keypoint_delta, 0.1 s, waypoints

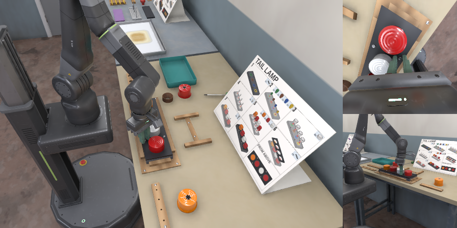R -101 711 618, 0 100 0, -68 0 -73, 15. Base. Camera 760, 0 69 73, 100 0 0

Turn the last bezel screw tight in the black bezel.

R500500500499499502504499498 B501500500
